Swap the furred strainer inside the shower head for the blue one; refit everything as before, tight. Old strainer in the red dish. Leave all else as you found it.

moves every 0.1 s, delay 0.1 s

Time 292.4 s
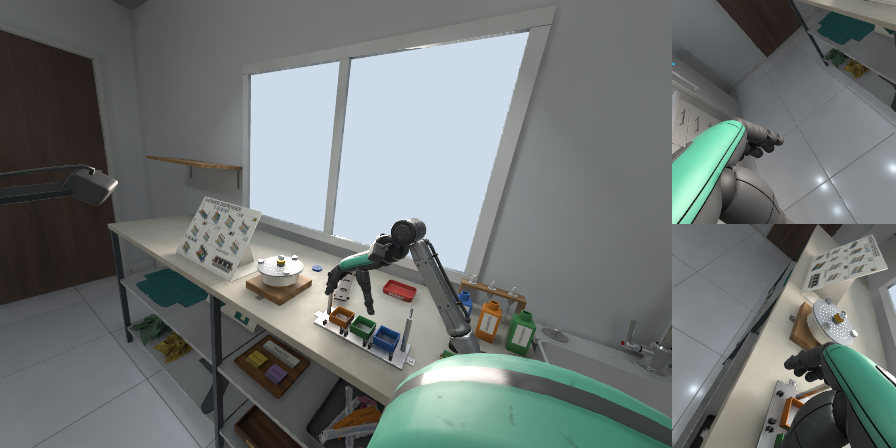C514 R522574366500600500418500557096t515488623i521606624m504606625r487607622l472604602e580586312 L421550294499600500582500443096t515512623i521394624m504394625r487393622l472396602e410525203 E445510

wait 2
Ri501500500r500489501l500498501
Ri502500500m501500500r500458494l502476507
Ri502500500m502500500r502437467l506446496
Rm502500500r503451448l507440468
Rl505463455
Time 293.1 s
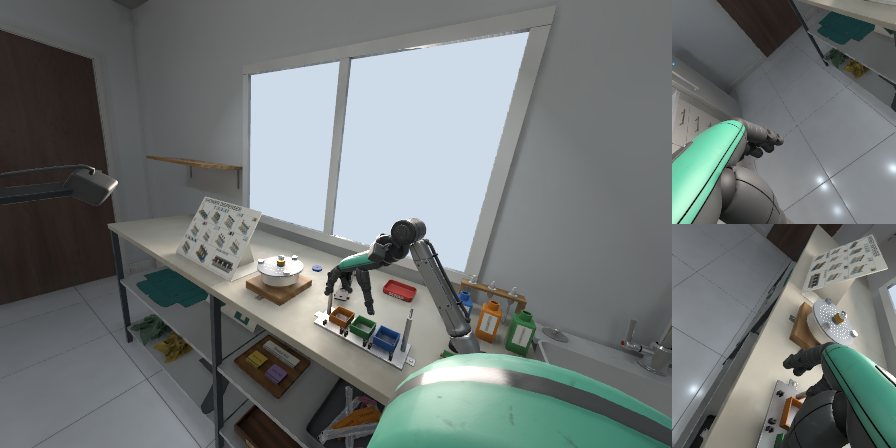C514 R522574366500600500418500557096t515488623i523605624m505606625r489549601l476561605e580586312 L421550294499600500582500443096t515512623i521394624m504394625r487393622l472396602e410525203 E445510

Rl501490466
Rl500500486
Rr500500495l500501494
R500497500 L500497500
R501491499e497495500 L501490499e501504504
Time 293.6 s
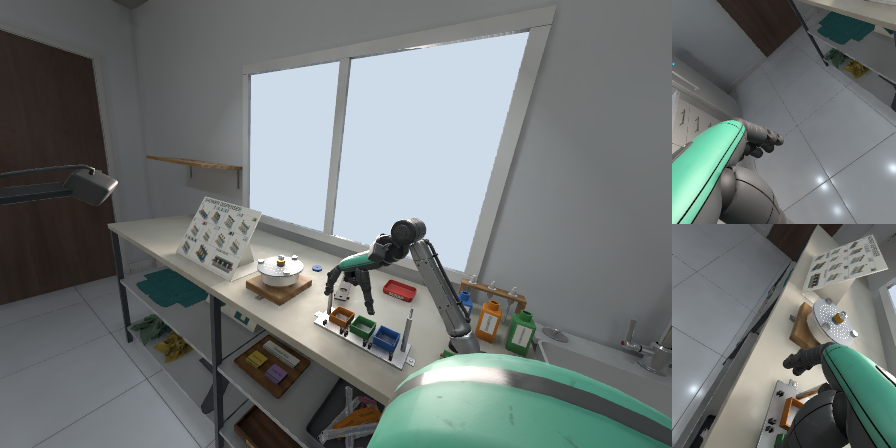C514 R522574366500600500418500557096t515488623i523606624m506606625r490540568l478539561e580586312 L421550294499600500582500443096t515512623i521394624m504394625r487393622l472396602e410525203 E445510

R501482499e496488500 L501482499e502504506
R501475499e496480500 L502474499e505498506
R501471499e497476502 L501472499500500501500e506493506
R500472500e498476501 L500472499e507490505
R500475500e499476500 L500476500500500500500e506489503
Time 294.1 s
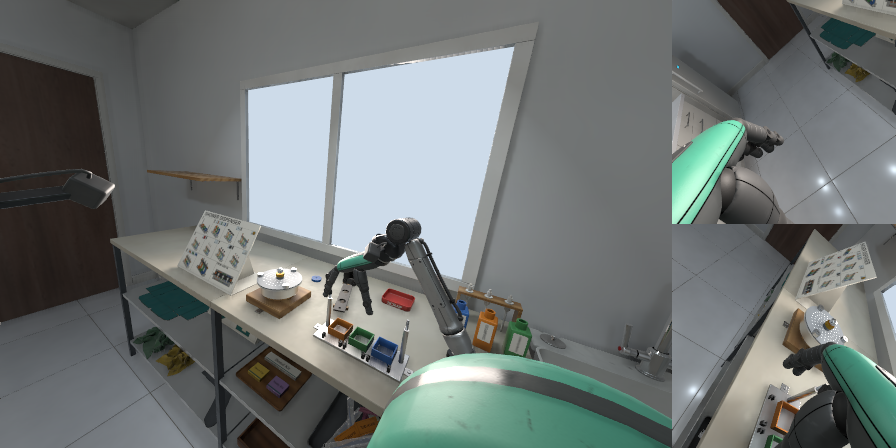C513 R518573368500600500418500557096t515488623i523606624m506606625r490540566l479539560e575589316 L417549296499600500582501443096t515512623i521394624m504394625r487393622l472396602e408534208 E445510

R499477501500500500500e500477499 L500477501e506487503
R500477500e500478499 L499477500e506487503
R500479500e499479498 L500479500e506488503
R500478500e499479498 L500479500e506489503
R499478500e499478499 L499479501e506490504
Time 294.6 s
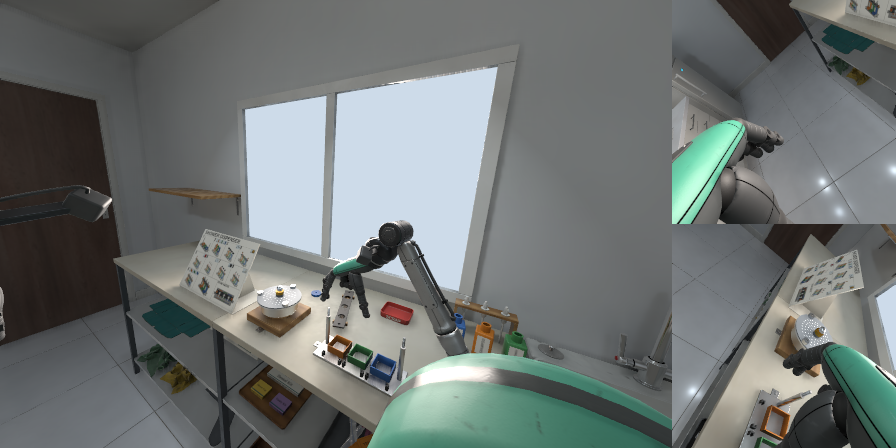C512 R514575371500600500418500557096t515488623i523606624m506606625r490540566l479539560e571590319 L413551298499600500582501443096t515512623i521394624m504394625r487393622l472396602e408541212 E445510

R499481500e499480498 L499482500e506493505
R499488500e498486496 L499490500e506499504
Re498494496 Le505505504
R500500500
hold
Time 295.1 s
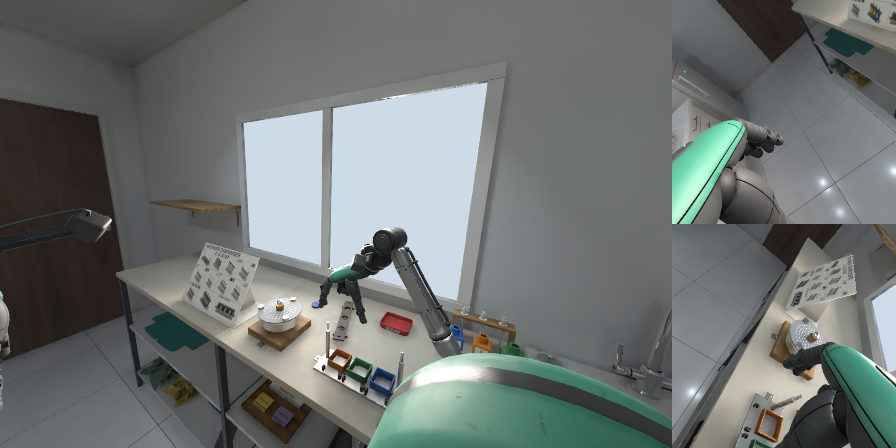C511 R512578373500600500418500557096t515488623i523606624m506606625r490540566l479539560e567591319 L411554300499600500582501443096t515512623i521394624m504394625r487393622l472396602e409549216 E445510

L500498501500500500500
hold
hold
B501500499
B503501498
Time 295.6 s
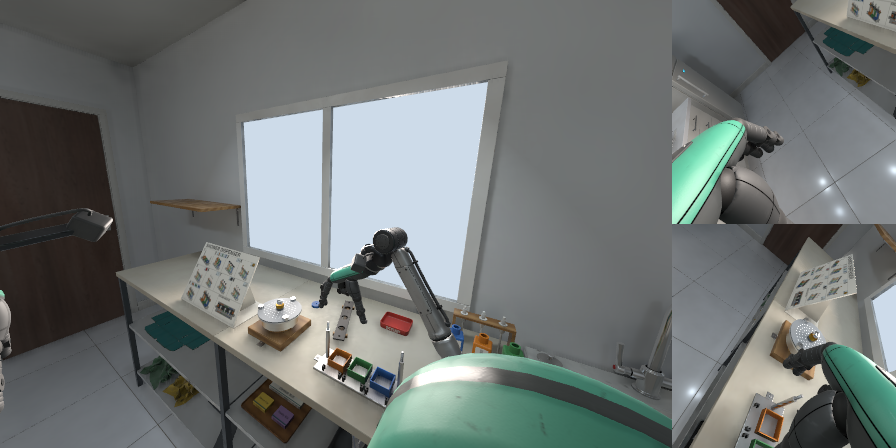C511 R512577373500600500418500557096t515488623i523606624m506606625r490540566l479539560e568591319 L411554300499600500582500443096t515512623i521394624m504394625r487393622l472396602e409549216 E445510

B507501496
B510501494
B514502491
B516503489
B520503488
